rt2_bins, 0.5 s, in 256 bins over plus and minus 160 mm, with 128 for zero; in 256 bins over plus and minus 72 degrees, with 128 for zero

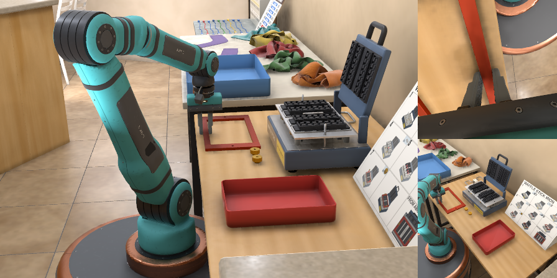R 98 253 14, 0 0 -100, -91 -42 0, 19. Camera 764 -1367 639, -35 87 -35, 93 36 -3

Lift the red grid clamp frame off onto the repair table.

0 128 128 127 128 128 128 172
